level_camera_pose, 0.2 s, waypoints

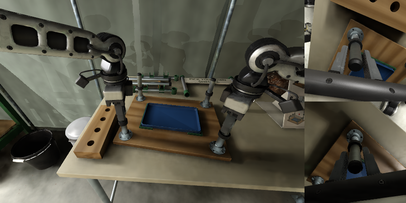R 230 290 265, -1 100 -1, -72 -1 -69, 31. L -103 288 320, 0 100 0, -8 0 100, 31. Base. Camera 426, 0 60 80, 100 0 0
R558572316499600499428499431031 L474572330500600500492500600031 B500500500

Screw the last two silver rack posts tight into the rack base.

R558572316499600499429499430031 L474572330500600500490500600031
